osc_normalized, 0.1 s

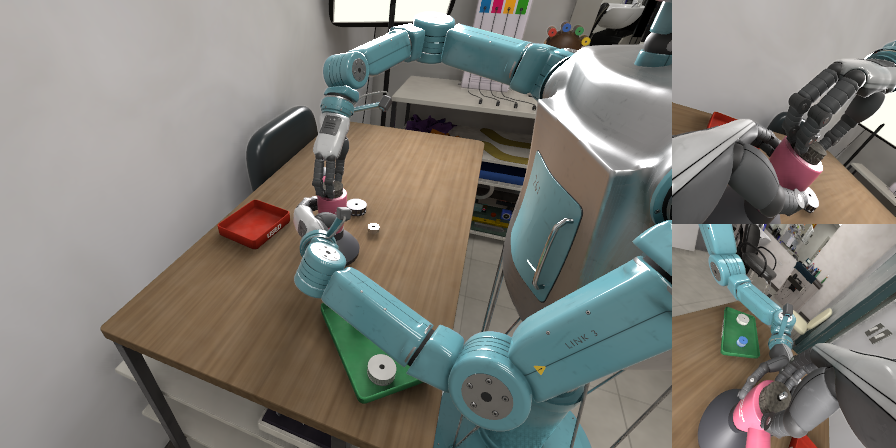R 514 -89 173, 0 0 -100, 26 97 0, 41, tips 15 16 125, 24 71 126, 6 72 126. L 514 -92 117, -42 -88 -22, -90 43 0, 52, tips 15 -13 124, 21 -81 125, 4 -80 125. Base. Camera 425 541 541, 10 -80 -59, -99 -13 0

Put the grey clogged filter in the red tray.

[0.001, -0.003, 0.013, 0.000, 0.000, 0.000, 0.49, 0.006, 0.032, -0.006, -0.005, -0.013, -0.005, 0.000, -0.017, -0.010, 0.000, 0.000, 0.000, 0.000, 0.000, 0.000, 0.22, 0.000, 0.000, 0.000, 0.000, 0.000, 0.000, 0.000, 0.000, 0.000, 0.000, 0.000, 0.000]
